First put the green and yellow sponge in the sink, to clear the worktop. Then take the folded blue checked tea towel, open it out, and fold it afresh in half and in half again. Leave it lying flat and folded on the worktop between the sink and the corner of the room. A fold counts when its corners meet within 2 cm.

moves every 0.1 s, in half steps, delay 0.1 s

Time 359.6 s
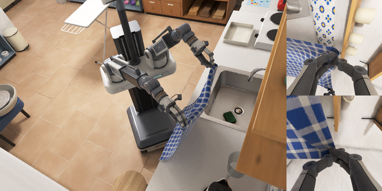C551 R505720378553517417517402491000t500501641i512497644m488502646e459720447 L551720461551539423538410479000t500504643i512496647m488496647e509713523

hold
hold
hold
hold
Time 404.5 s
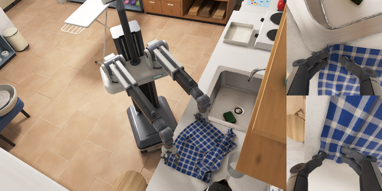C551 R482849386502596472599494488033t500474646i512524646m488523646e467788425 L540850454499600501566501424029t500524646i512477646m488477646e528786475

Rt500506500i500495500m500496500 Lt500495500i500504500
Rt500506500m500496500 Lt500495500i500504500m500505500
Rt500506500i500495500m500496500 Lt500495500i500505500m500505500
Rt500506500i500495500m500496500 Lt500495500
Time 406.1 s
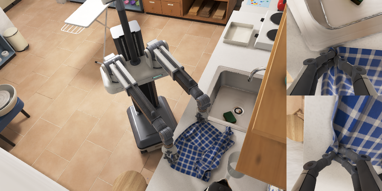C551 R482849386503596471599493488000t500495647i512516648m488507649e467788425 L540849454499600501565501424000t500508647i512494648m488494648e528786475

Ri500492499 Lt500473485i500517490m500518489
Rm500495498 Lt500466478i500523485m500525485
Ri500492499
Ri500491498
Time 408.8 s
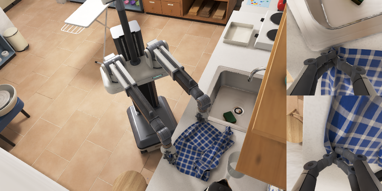C551 R482849386509595471598487487000t500498645i512509648m488496645e464788425 L540850454498600502566503425000t500505646i512496646m488496647e528786475

hold
R497504501
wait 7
R494490499503502499500 L496484500500498500500
R489472500505504498500 L491466500
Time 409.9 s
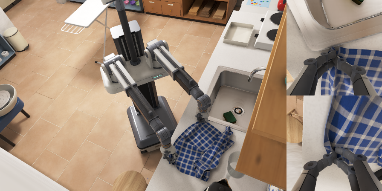C551 R482849386510595471598486488000t500498645i512510648m488496645e463789426 L540850454498600502566503425000t500505646i512496646m488496647e529786475

R484444497505506498500t500526483i500474487m500484490 L484442502498498499500t500470480
R480428495506508496500t500520488i500478490m500488493 L479428502497498497500
R480426495506510496500t500515492i500483493m500492496 L479424502497496497500
R480434495506510496500t500513493i500484494m500493497 L482432501
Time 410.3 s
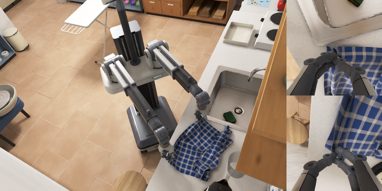C551 R479838385511596474597484482000t500498645i512509648m488497645e459777422 L537838453499600501567501426000t500504645i512496646m488495647e525775476

R486448498505508498500m500493496 L486446502500498500500
R489462500505506498500 L490462502500498500500
R496478500 L495478502
R497490501
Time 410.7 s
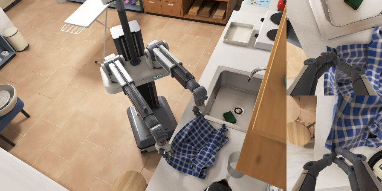C551 R477829385511597477596483477000t500497645i512509648m488498646e458771421 L534829453500600500568500427000t500504645i512496646m488495647e523769476

hold
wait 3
L498500504
hold
hold
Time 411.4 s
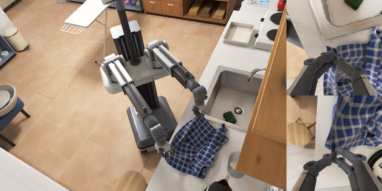C551 R476828384511597478596483476000t500497645i512509648m488498646e457770420 L534828453500600500569501427000t500504645i512496646m488495647e523768476

hold
R489478500498502499500 L492478499496500498500
R479458497496504498500 L482458496495500498500
R468432494495506498500 L470432493492500499500
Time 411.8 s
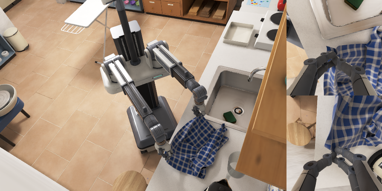C551 R476827384511597477596483476000t500497645i512509648m488498646e457769420 L534827453500600500569500427000t500504645i512496646m488495647e522768476

R459418493495508496500 L465418491490500498500
R456408491495510496500 L461408489488500497500
R456406491493510497500 L461408489488502497500
R456406491493512497500 L459408488488502497500
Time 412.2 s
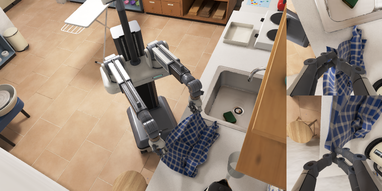C551 R468810382512595473593479471000t500497645i512509648m488498646e448753421 L526809450502600492569492428000t500503645i512496646m488495647e514752479

R458406492493512497500 L461408489488500497500
R458408492495510496500 L459408488488500497500
R456408491495510496500 L461408489488500497500
R453408492493510497500 L457408489488500497500
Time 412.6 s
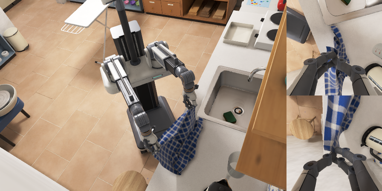C551 R459791380513594468590475465000t500497645i512509648m488498646e440738422 L519791447505599484568485428000t500503645i512496646m488495647e506737480

R450410493493510497500 L457410489486500496500
R448412494486510496500 L454412490479502497500
R446414493483510494500 L453416492470504498500
R443416496478510495500 L450418493466506498500
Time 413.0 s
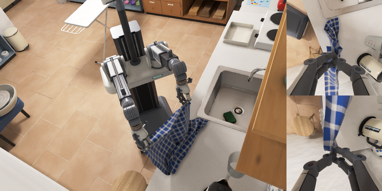C551 R449773377513591460587470460000t500497645i512509648m488498646e431725425 L510773444507596472567474430000t500503645i512496646m488495647e498724485

R441416495476510494500 L449418492463506499500
R438418496476510496500 L448420490463506499500
R438420496476510496500 L448422490461506498500
R438420496476510496500 L446422489461506498500
